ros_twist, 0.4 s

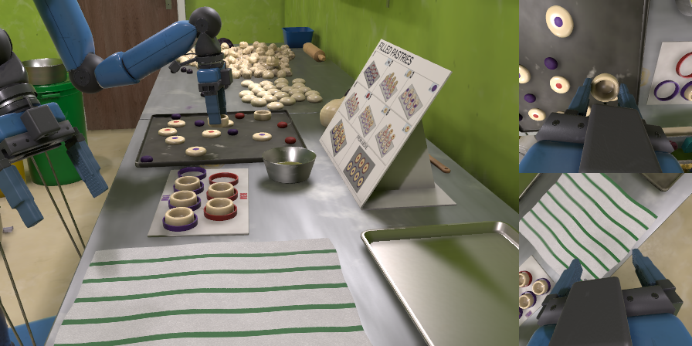R 395 -478 171, 50 -27 -82, -48 -88 0, 94. L 504 193 95, 9 -1 -100, -13 -99 -1, 50. Base. Camera 681 -1099 456, -5 93 -37, 100 5 -1

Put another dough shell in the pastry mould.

right_twist: {linear: {x: 0.000, y: 0.000, z: 0.000}, angular: {x: 0.00, y: 0.00, z: 0.00}}
right_gripper: {position: 0.094}
left_twist: {linear: {x: 0.039, y: -0.238, z: -0.005}, angular: {x: 0.02, y: 0.00, z: 0.00}}
left_gripper: {position: 0.050}
cmd_vel: {linear: {x: 0.000, y: 0.000}, angular: {z: 0.000}}
